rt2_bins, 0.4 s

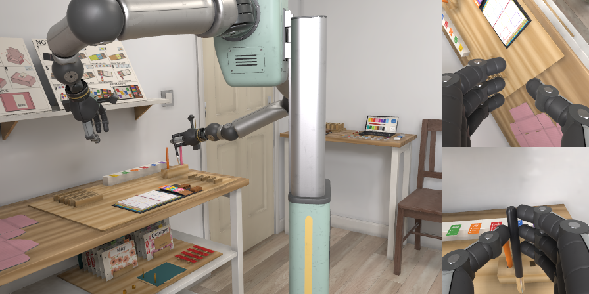R 491 -523 979, 88 -41 -24, -42 -91 -1, 7, tips 0 -14 145, 23 10 147, 0 10 146, -23 11 147. L 490 153 1121, 7 -61 -79, -23 76 -60, 22, tips 0 21 145, 23 -19 146, 0 -19 146, -23 -19 147. Base. Camera -152 1266 1300, 23 -95 -19, -97 -23 -3

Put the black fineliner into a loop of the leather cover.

0 134 157 113 153 179 131 255 128 128 128 128 128 128 128 128 128 128 128 128 128 128 128 128 128 128 209 128 128 128 128 128 128 128 128 128 128 128 128 128 128 128
